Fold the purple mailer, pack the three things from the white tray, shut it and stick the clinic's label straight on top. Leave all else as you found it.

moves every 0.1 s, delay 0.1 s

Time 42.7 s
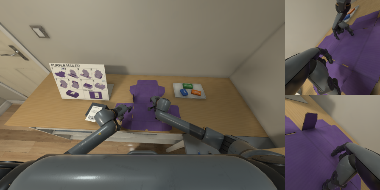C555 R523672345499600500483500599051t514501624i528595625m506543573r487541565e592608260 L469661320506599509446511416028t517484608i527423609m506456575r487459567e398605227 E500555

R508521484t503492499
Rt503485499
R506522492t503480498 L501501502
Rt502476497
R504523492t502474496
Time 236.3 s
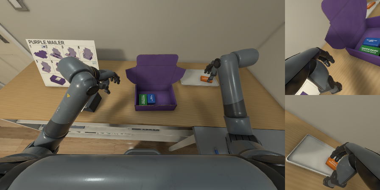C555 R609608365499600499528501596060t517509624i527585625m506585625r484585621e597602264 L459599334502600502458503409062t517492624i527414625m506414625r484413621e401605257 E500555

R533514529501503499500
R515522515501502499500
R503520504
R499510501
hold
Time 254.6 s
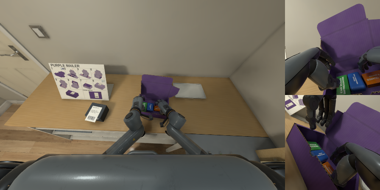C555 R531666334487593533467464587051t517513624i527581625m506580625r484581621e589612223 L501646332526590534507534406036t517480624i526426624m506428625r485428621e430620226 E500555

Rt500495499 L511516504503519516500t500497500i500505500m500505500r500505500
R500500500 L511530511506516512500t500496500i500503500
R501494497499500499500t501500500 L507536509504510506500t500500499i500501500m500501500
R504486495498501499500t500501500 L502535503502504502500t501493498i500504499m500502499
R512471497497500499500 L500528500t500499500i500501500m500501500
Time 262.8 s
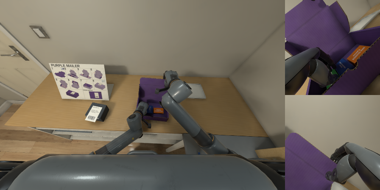C555 R536609352503592540507460591028t517524624i526569625m506569625r485569621e584614248 L506665333513594533468535412015t517468623i525437625m506437624r486437621e425620237 E500555

hold
Rt500506500i499494500m500494500r500495500
hold
Ri499494500m500494500r500495500 Lt498523502
Rt500505500i499493500m500494500r500495500
Rt500505500i499494500m500494500r500495500
Rt500505500i499493500m500494500r500495500
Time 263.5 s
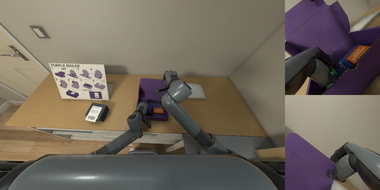C555 R536609352503592540507460591015t517531624i525562625m506562625r486563621e584614248 L506665333513594533468535412015t517468623i525437625m506437624r486437621e425620237 E500555

Rt500505500i499493500m500494500r500495500
Rt500505500i499493500m500494500r500495500 Lt499523501
Rt500505500i500496499m500495500r500495500
Rt501508497i499493497m500498498r501492500
Rt502522491i499486494m500496497r501492500
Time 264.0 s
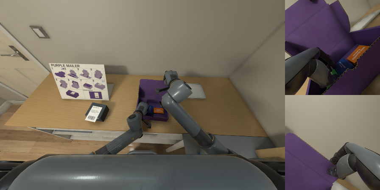C555 R536609352503592540507460591003t517535625i524555626m506553625r487555621e584614248 L506665333513594533468535412015t517468622i525437625m506437624r486437621e425620237 E500555

Rt505534483i498481490m500494495 Lt498523503
Rt505537481i499482490m500493496r500498500
Rt505537482i499482491m500493497r501493497
Rt505534483m500491496r501491496
Ri498480491
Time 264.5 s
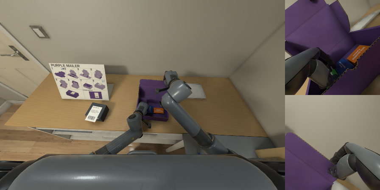C555 R536609352503592540507460592000t516538623i524552625m506552623r487551623e584614248 L506665333513594533468535412015t517469622i525437625m506437624r486437621e425620237 E500555

hold
Lt498522504
hold
R501500502
hold
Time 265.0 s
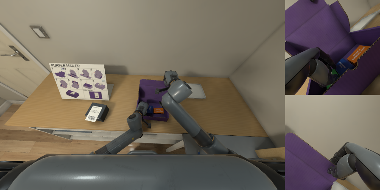C555 R536609352503592540506460592000t516538623i524551625m506551623r487550622e584614248 L506665333513594533468535412015t517468624i525437625m506437624r486437621e425620237 E500555

hold
R501500499503500500500 Lt498523502
R500501496505500500500
R500502493507500500500
R500504491510501500500
R500506489512501499500 Lt498523501
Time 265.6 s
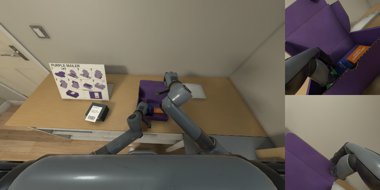C555 R536609350503589545506455589000t516538623i524551625m506551623r487550622e585615243 L506665333513594533468535412015t517468624i525437625m506437624r486437621e426620237 E500555

R500509489512500499500
R500511490512500500500e504497469
R500514491512501500500e502496470
R501516495510501500500t506534483i498481491r501491495e499497475
R501519499508500500500 Lt497524503
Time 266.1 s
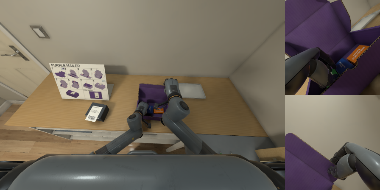C555 R535610344505576565505435576000t516538623i524552625m506551623r487550622e587614228 L506665334513594533468535412014t517468622i525437625m506437624r486437621e426620238 E500555

R502521503506500500500t505534483i498479490m500492496r501492496
R502522505505501501500
R502518506502501501500
hold
R501510504r500494497
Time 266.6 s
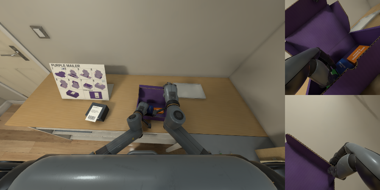C555 R535615343505567574504426567000t516538623i524551625m506551623r487550622e586613222 L506665334513594533468535412015t517468623i525437625m506437624r486437621e426620238 E500555

R501509503
hold
R501509503499500501500t505532485i498481491m500494497r500495498
R502513502502500501500t504528488i499484493m500495498r500496498
R501517501506500500500t504525490i499486494m500496499
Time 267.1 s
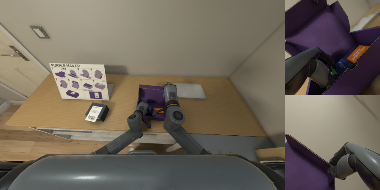C555 R535615343505567574504425566000t516537623i524551625m506551623r487550621e586613222 L506665334513594533468535412015t517468623i525437625m506437624r486437621e426620238 E500555

R501519501507501500500t504523491i499487494m500497499r500497499
R501520502507500500500t503522492i499488495
R502521503506500500500t503521492r500497499
R501521504505500500500t503520492i499488495
R501521504505500500500t502519493r500495498
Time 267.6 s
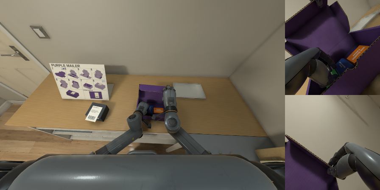C555 R535619342506553584503416553000t516537624i524553625m506553624r487551622e588611221 L506665334513594533468535412015t517468623i525437625m506437624r486437621e426620238 E500555

R501521504503500501500r500495498
R502520505501499501500t502518493i499487495 Lt498524502
R502519506
R501517505i499487495m500493498 Lt498525503
R501515504t502519493
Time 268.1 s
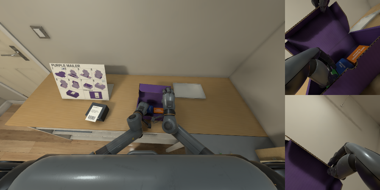C555 R535623343507543590502410543004t516535624i524554626m506556625r487554623e591611226 L506665334513594533469535412015t517468623i525437625m506437624r486437621e426620238 E500555

hold
hold
hold
R501512498498500501500t501510497i499493498m500496499r500497499
R500510493500500501500t500501500i500499500m500499500r500499500 Lt497525501
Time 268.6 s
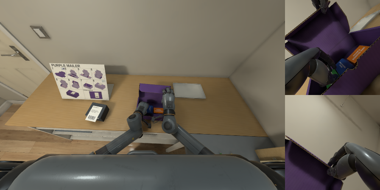C555 R535623343507543590502410543004t516535624i524555626m506557625r487554623e591611226 L506665334513593533468535412015t517468624i525437625m506437624r486437621e426620238 E500555

R500504495495499501500t500499500i500501500m500501500r500501500
R500497499489499502500t500498500m500501500r500501499
R501493502488500502500t500498499i500504500m500502499r500502499e489502483
R500493502490500501500t500498500i500504500m500503500r500503500 Lt498524502
R500496502494500500500t500493499i501513499m500508500r499508499
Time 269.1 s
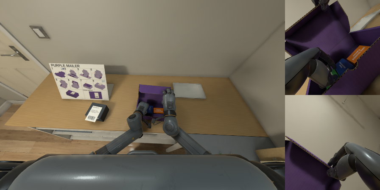C555 R535622339506550587503413550009t516532624i524556626m506558625r487556622e589610220 L506665333513594533468535412016t517469623i525437625m506437624r486437621e425620237 E500555

R500500502497500500500t501490500i501515496m500512500r499511499 Lt498524502
Rt501493499i502519495m500509499r499508499 Lt498523502
Ri502516495m500504500r499505499
R500502502i500504500r499505499
Ri499495502r500505499 Lt498522503
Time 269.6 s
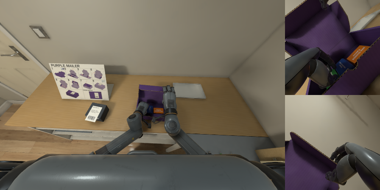C555 R535621339506554584503416554034t517523623i526577622m506570624r486568621e588611218 L506665333513594533468535412016t517469622i525437625m506437624r486437621e425620237 E500555

Ri499492503
Rt500496500i500498501m500504499r500504500
R498501493t500491500i501507500m500511499r499508500
R494499480t500486500i501514500m500514499r499513500
R492495470498501500500t500484501i502519500m500518500r499515500
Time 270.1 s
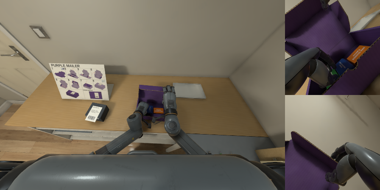C555 R534621338506555584503416554039t517520623i526575624m506575624r485575621e588610217 L506665333513594533468535412016t517469623i525437625m506437624r486437621e425620237 E500555

R491491466495501501500t500488500i502516499m500511500 L497513499t498522503
R493485477486502502500i501507500m500505500e485496473 L498503500500500500500t499521503
R496478492477502502500i500499500e477507489 L499490501
R497475500472502502500i500496500m500499500e471518509 L500474497504501499500e490498497
R496480500474500502500i500497500 L501460491509503497500t499503500
